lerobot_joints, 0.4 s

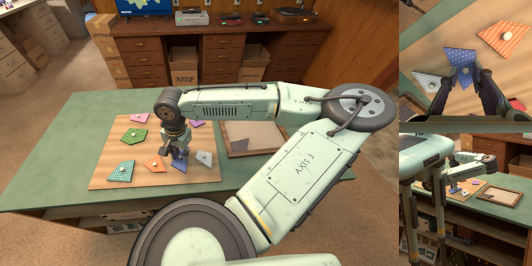R joints 64 106 -86 139 104 -80 104, 537 40 40, -1 0 -100, 50 87 0, 30. Torso joints 617. Base. Head -5 51. Camera 232 -7 541, 63 -6 -78, -9 -100 0
{"j1.pos": 63.7, "j2.pos": 106.2, "j3.pos": -86.2, "j4.pos": 138.9, "j5.pos": 103.9, "j6.pos": -80.5, "j7.pos": 104.4, "grip.pos": 25, "t1.pos": 617.4, "forward.pos": 0.0, "left.pos": 0.0, "turn_left.pos": 0.0, "pan.pos": -5.0, "tilt.pos": 50.9}

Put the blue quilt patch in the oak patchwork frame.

{"j1.pos": 63.9, "j2.pos": 106.3, "j3.pos": -86.1, "j4.pos": 139.2, "j5.pos": 103.5, "j6.pos": -80.3, "j7.pos": 104.6, "grip.pos": 11, "t1.pos": 617.4, "forward.pos": 0.0, "left.pos": 0.0, "turn_left.pos": 0.0, "pan.pos": -5.0, "tilt.pos": 50.9}
